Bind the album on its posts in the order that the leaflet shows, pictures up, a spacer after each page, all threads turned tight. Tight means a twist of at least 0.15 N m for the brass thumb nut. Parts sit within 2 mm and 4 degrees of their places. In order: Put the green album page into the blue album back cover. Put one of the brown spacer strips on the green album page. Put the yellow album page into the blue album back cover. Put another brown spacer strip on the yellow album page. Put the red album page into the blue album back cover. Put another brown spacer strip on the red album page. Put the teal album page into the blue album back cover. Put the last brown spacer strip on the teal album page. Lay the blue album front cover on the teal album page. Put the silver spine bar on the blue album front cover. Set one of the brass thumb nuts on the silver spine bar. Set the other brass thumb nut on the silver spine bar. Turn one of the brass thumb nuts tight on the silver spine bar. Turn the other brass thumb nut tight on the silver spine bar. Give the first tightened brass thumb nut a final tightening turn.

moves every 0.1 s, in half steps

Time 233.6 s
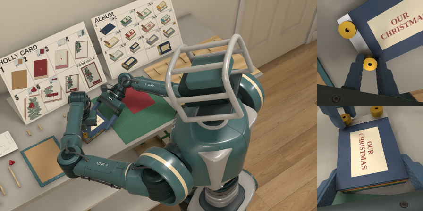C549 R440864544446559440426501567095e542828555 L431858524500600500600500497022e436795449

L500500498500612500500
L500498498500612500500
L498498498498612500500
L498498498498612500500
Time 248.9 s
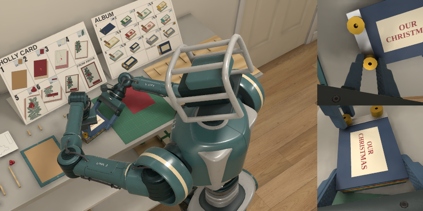C549 R440864544446559440426501567095e542828555 L431858524500600500598500518022e436795449

L500498500500612502500
L500500500498612500500
L500500500498612500500
L500498500500612500500
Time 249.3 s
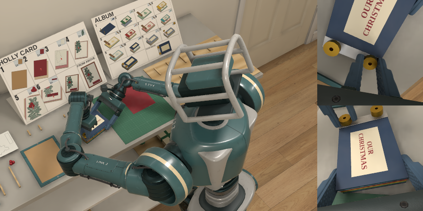C549 R440864544446559440426500567095e542828555 L431858524500600500579500439022e436793449

L500498500500612500500
L500498500500612500500
L500498500500612500500
L500498500500612500500
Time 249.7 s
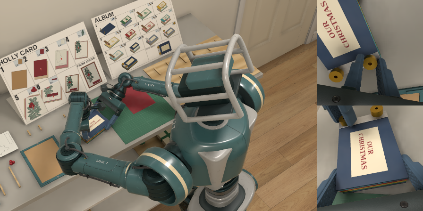C549 R440864544446559440426501567095e542828555 L431858524500600500508500400022e435792449

L498498500498612500500
L500498500498612500500
L500498500500612500500
L500500500500612500500
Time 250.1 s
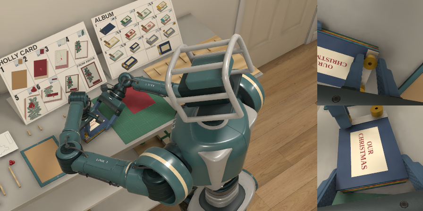C549 R440864545446559440426501568095e542828555 L431858524500600500432500427022e435790450

L500500500500612502500
L500498500500588502500
L500498500498544500500
L500498502498512500500
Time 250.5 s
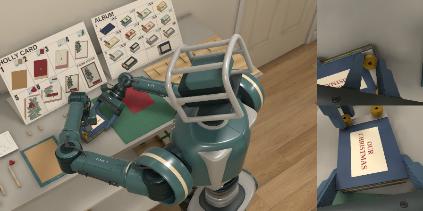C549 R440864544446559440426500567095e542828555 L431858524500600500402500479022e435790450

hold
hold
hold
L500498500502500500510
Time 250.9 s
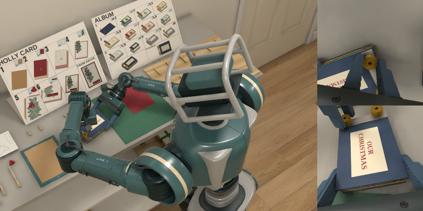C549 R440864545446559440426500567095e542828555 L431858524500600499402500480022e435790450

L500500500502500500508
hold
hold
L500500500498474500500
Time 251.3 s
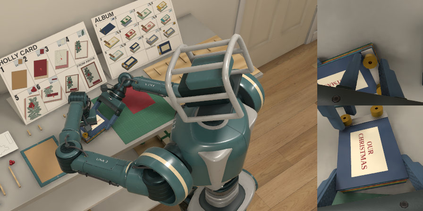C549 R440864544446559440426500567095e542828555 L431858524500600500403500478030e435790450

L500500500498430500500
L500500500500400500500
L500500498500390500500
L500500498500388500500
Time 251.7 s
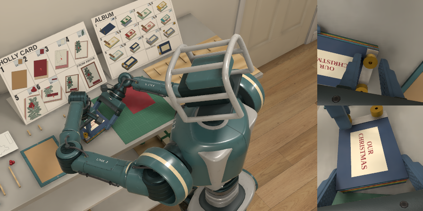C549 R440864544446559440426500567095e542828555 L431858524500600500442500418030e435790450

L500500500500388500500
L500500500500388500500
L500500500500388500500
L500500500500388500500
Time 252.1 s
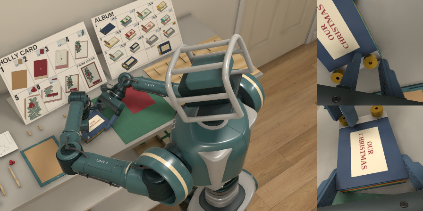C549 R440864544446559440426500567095e542828555 L431858524500600500522500402030e435792450

L500500500500388500500
L500500500500388500500
L500500500500388500500
L500502500500388500500e504516497
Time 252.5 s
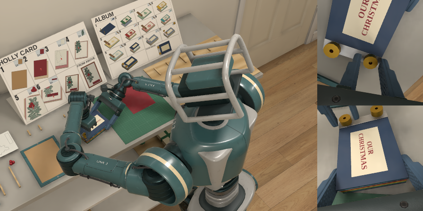C549 R440864544446559440426500567095e542828555 L431858524500600500587500451030e436793449

L500502500500388500500
L500500500500388500500
L500500500500388502500
L502500500500388500500
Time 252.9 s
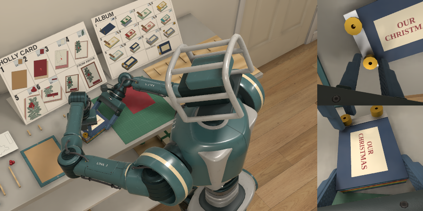C549 R440864544446559440426500567095e542828555 L431858524500600500595500531030e436796449

L500500500500388500500
L498500500500388500500
L500500500500388500500
L500500498500388500500
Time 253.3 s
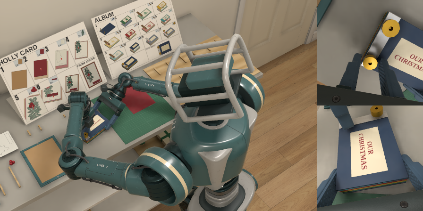C549 R440864544446559440426500567095e542828555 L431858524500600500541500591030e437798449

L502500500500388500500
L500500500500388500500
L500502500500388500500
L500500500500388500500
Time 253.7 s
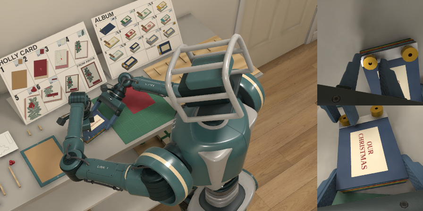C549 R440864544446559440426500567095e542828555 L431858524500600500469500595030e438800449

L500500500500388500500
L500500500500388500500
L500502498498388500500
L500500500500414500500
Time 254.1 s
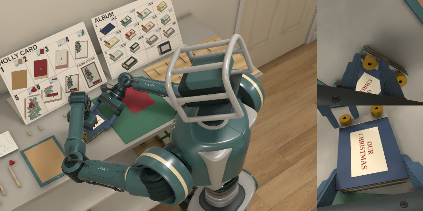C549 R440864544446559440426500567095e542828555 L431858524500600500406500533030e439803449

L502500500500458500500
hold
hold
L500500502500500500480
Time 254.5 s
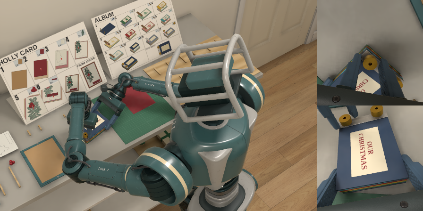C549 R440864544446559440426500567095e542828555 L431858524500600500403500523030e439804449

hold
hold
L500500500
L500500500500526500500
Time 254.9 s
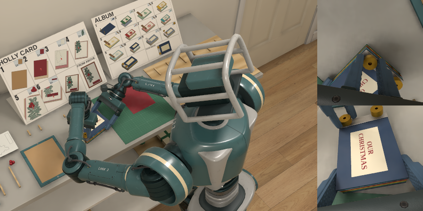C549 R440864544446559440426500567095e542828555 L431858524500600500403500525022e439804449

L500500500500570500500
L500500500500600500500
L500500500500610498500
L500500500500612498500
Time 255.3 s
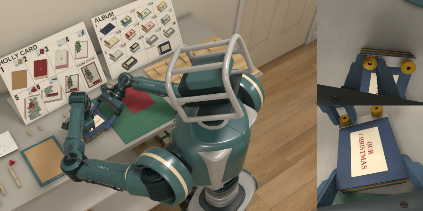C549 R440864544446559440426501567095e542828555 L431858524500600500445500583022e438801449

L500500500500612500500
L500500500500612500500
L500500500498612500500
L500500500498612500500
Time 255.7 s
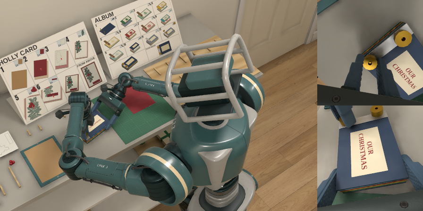C549 R440864544446559440426501567095e542828555 L431858524500600500524500597022e437799449

L500500500500612500500
L500498500500614500500
L500498500500614500500
L500498500500612500500
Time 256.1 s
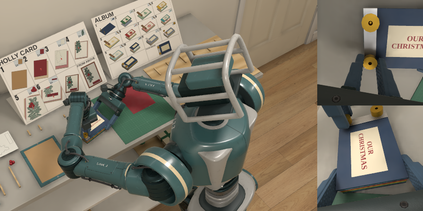C549 R440864544446559440426501567095e542828555 L431858524500600500588500547022e436796449

L500500500500612500500
L500498500500612500500
L500498500500614500500
L500498500500614502500
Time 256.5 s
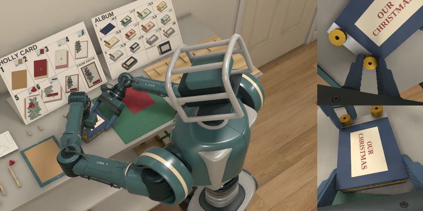C549 R440864544446559440426500567095e542828555 L431858524500600500594500466022e436794449

L500500500500614502500
L500500500500612500500
L500498500498612500500
L500498500498614500500
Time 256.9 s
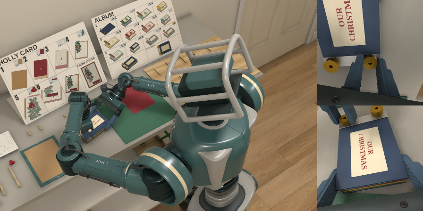C549 R440864544446559440426501568095e542828555 L431858524500600500539500408022e436793449

L500498500500614500500
L502500500500614500500
L502500500500614500500
L500498500498614500500
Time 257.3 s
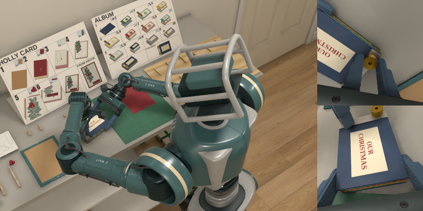C549 R440864544446559440426500568095e542828555 L431858524500600500458500409022e435791449

L500498500498614500500
L500500500500614500500
L500500500500614500500
L500500500500590500500
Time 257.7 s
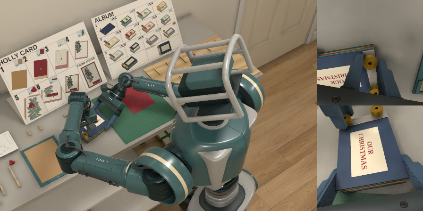C549 R440864545445559441426500568095e542828555 L431858524500600500405500468023e435790450

L500500500500546500500
hold
hold
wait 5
L500500500500500500510
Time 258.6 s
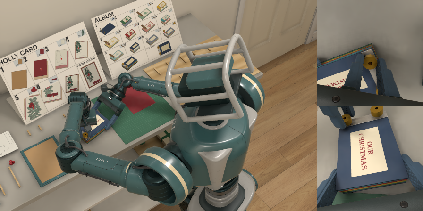C549 R440864545446559440426500567095e542828555 L431858524500600500402500479022e435790450

hold
hold
hold
L500496500500496500500
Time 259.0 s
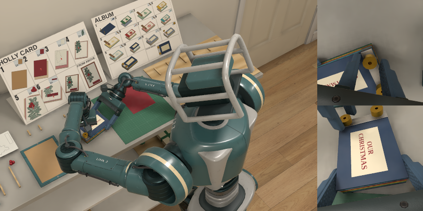C549 R440864544446559440426500567095e542828555 L431858524500600500402500479032e435790450

L500488500500492500500
L498480502500486500500
L497476504500478500500
L491480509500470500500
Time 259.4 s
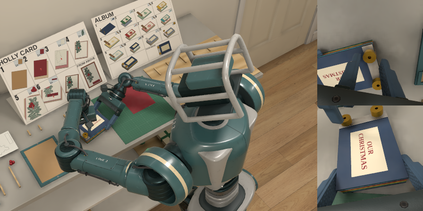C549 R440864544446559440426500567095e542828555 L430854525500600500406500466032e435788450

L484490514500468500500
L478498519500468500500
L477500521500466500500
L479500521500466500500
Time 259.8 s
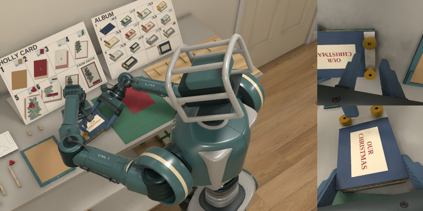C549 R440864544446559440426500567095e542828555 L426853529500600500417500444032e437788454

L478500519500468500500
L478502519500468502500
L480502519500470502500
L484500514500476500500
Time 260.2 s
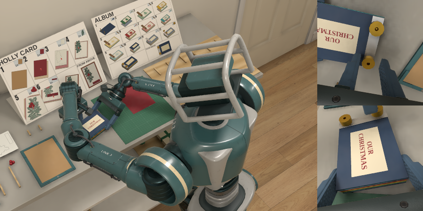C549 R440864544446559440426500567095e542828555 L421853533500600500432500427032e440788460

L487498510500484500500
L493500507500466500500
L496500503500430500500
L500500500500404500500
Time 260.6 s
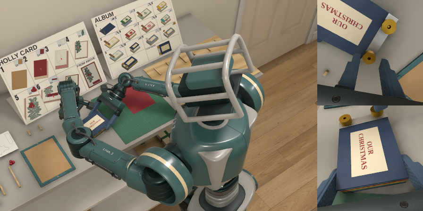C549 R440864544446559440426500567095e542828555 L420853534500600500464500407032e442788463

L500500500500394502500
L500500500500394500500
L500500500500394500500
L500500500500394500500
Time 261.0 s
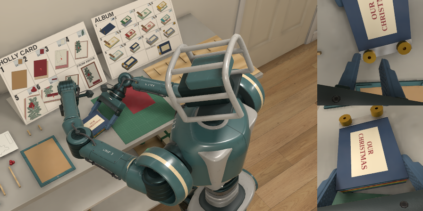C549 R440864544446559440426500567095e542828555 L420853534500600500542500409032e442788463

L500500500500394500500
L500500500500392500500
L500500500500392500500
L500500500500394500500
